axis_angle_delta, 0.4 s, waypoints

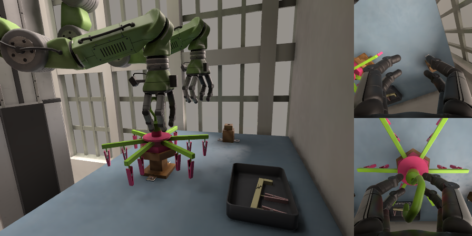R 477 154 146, 0 0 -100, -28 96 0, 39, tips 18 -27 147, 18 27 147, -18 26 147, -18 -26 147. L 443 430 184, 0 0 -100, 25 97 0, 52, tips 19 34 147, 18 -34 147, -18 -34 147, -18 34 146. Base. Camera 837 -264 283, -57 79 -21, 81 58 -5

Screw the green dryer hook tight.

right position: -1.1 1.1 0.0; rotation: 0.00 0.00 1.00 54.0; gripper: 3.9; thumb: 0.0 -0.1 0.0; index: 0.0 0.1 0.0; middle: 0.0 0.1 0.0; ring: 0.0 -0.1 0.0
left position: 0.0 0.0 0.0; gripper: 5.2; thumb: 0.0 0.0 0.0; index: 0.0 0.0 0.0; middle: 0.0 0.0 0.0; ring: 0.0 0.0 0.0
base: 0.0 0.0 0.0
